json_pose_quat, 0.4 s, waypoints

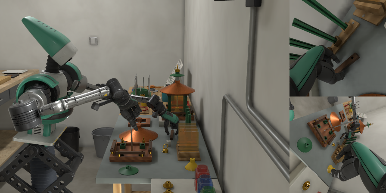R 471 -296 241, 46 5 -89, -13 99 -1, 19, tips 15 23 125, 15 71 125, 6 44 74, -10 40 66, -21 39 59. L 642 251 19, 2 25 -97, -100 9 0, 17, tips 15 -24 125, 15 -69 126, 6 -43 74, -10 -40 66, -21 -39 59. Base. Camera 573 -1692 700, -4 97 -23, 100 4 -1
{"right": {"position": [0.471, -0.296, 0.241], "rotation": [0.237, -0.067, 0.969, 0.011], "gripper": 0.019, "thumb": [0.015, 0.023, 0.125], "index": [0.015, 0.071, 0.125], "middle": [0.006, 0.044, 0.074], "ring": [-0.010, 0.040, 0.066], "little": [-0.021, 0.039, 0.059]}, "left": {"position": [0.642, 0.251, 0.019], "rotation": [0.094, -0.669, 0.732, 0.087], "gripper": 0.017, "thumb": [0.015, -0.024, 0.125], "index": [0.015, -0.069, 0.126], "middle": [0.006, -0.043, 0.074], "ring": [-0.010, -0.040, 0.066], "little": [-0.021, -0.039, 0.059]}, "base": [0.000, 0.000, 0.000]}

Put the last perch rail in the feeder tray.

{"right": {"position": [0.471, -0.296, 0.242], "rotation": [0.237, -0.063, 0.969, 0.013], "gripper": 0.020, "index": [0.015, 0.070, 0.125]}, "left": {"position": [0.642, 0.251, 0.014], "rotation": [0.097, -0.666, 0.734, 0.087], "gripper": 0.010, "thumb": [0.016, -0.030, 0.125], "index": [0.015, -0.065, 0.126], "ring": [-0.010, -0.039, 0.065]}}
